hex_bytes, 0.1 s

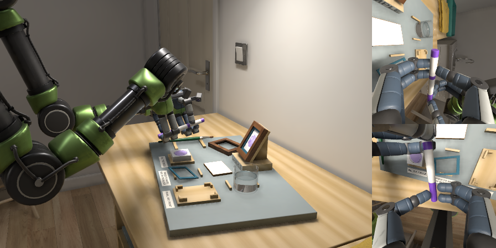R -63 322 905, 7 96 27, 44 22 -87, 10, tips 0 -13 126, 12 14 130, -12 14 130. L 16 303 928, 41 42 -81, 1 -89 -45, 5, tips 0 10 126, 12 -12 130, -12 -13 131. Base. Camera 1310, -1 30 95, 100 2 0

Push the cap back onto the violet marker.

800800800800800800E198007FC80D80081680E800800800800800800800800800FFF800800800800800800800800800800800800
